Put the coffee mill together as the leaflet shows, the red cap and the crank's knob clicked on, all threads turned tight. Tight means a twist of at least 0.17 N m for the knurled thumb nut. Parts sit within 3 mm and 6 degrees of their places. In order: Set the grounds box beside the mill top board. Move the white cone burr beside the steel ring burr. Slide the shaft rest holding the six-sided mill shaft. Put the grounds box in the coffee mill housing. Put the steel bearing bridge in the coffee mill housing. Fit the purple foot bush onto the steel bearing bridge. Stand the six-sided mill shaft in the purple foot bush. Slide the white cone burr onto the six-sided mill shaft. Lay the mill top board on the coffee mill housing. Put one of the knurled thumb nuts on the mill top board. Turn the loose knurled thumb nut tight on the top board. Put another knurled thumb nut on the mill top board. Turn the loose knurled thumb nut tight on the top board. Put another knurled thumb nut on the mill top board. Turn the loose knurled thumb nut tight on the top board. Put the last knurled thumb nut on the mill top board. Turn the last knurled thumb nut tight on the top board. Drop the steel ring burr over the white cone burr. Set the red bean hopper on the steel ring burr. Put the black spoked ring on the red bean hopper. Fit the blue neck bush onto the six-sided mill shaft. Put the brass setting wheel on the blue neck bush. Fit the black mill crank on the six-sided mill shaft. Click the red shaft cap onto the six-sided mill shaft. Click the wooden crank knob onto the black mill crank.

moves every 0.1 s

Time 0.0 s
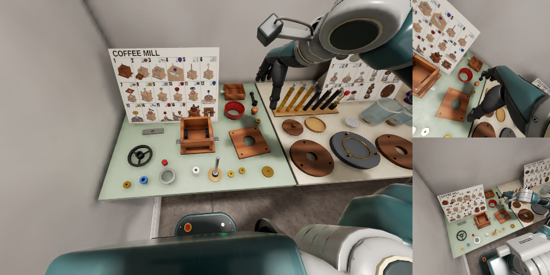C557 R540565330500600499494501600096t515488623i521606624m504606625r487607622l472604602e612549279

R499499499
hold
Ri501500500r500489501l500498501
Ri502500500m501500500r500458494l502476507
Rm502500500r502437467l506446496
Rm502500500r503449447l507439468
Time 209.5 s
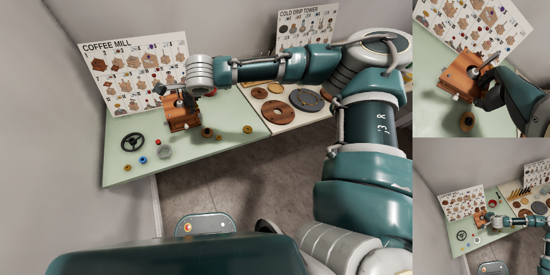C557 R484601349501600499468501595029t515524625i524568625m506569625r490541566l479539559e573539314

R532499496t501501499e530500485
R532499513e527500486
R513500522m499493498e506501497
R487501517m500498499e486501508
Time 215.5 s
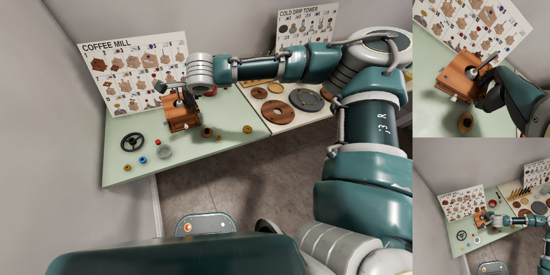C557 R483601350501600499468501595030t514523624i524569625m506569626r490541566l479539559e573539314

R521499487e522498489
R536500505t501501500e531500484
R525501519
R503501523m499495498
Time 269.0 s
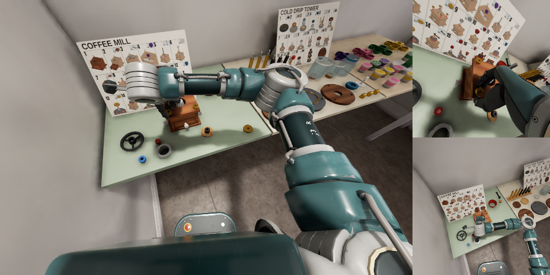C557 R462599343500600500507500600028t515525624i524568625m507568625r490541563l478539557e543558323

R500500499500492500500r500499505l501499504
R502500501500486500500r500500502
R508499507500489500500
R510500511
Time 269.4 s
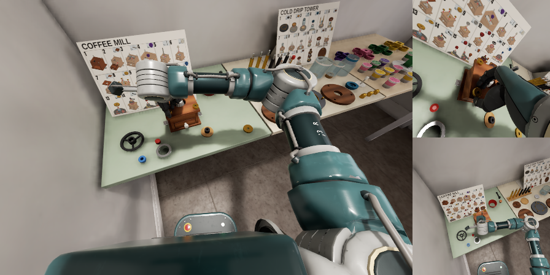C557 R465599345500600499493501600030t515524624i524568625m507568625r490540566l479539559e548558322

R494500507
R476500500
R473499486
R486500477501500500500t506507500e488497501
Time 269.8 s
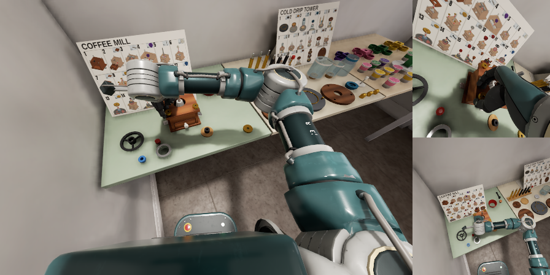C557 R458599343500600499493501600030t514524624i524568625m507568625r490540566l479539559e543559322

R516500481
R536499495t501501500
R530499512
R507500520t499499500m499495499
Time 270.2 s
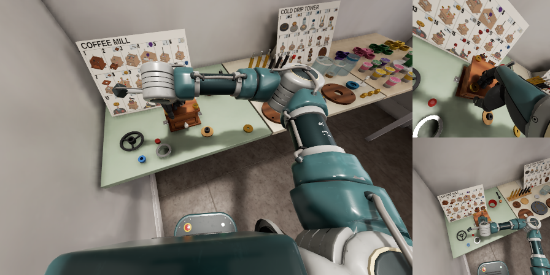C557 R467599342500600500493500600030t516526624i524571626m507569625r490540566l479539559e551558322

R480500516m500499500
R467501503
R472500486t503501500m500501500
R488500477t508507499e487498500
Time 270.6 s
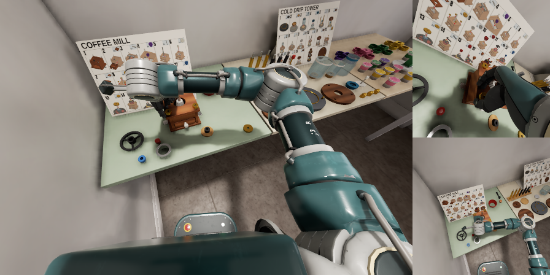C557 R458599343500600500493500600030t514523625i524569625m506569625r490540566l479539559e543558323

R517500482e516498499
R536499496t500501500
R530501512
R507498520m499495500
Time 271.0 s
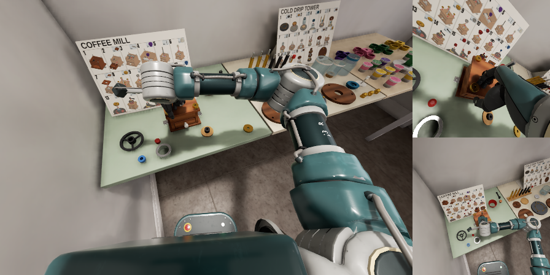C557 R467599343500600500493500600030t515525624i524569625m506570625r490540566l479539559e551558322

R481500515m500499500
R468500503
R472500486
R487500477t507507500e489497501
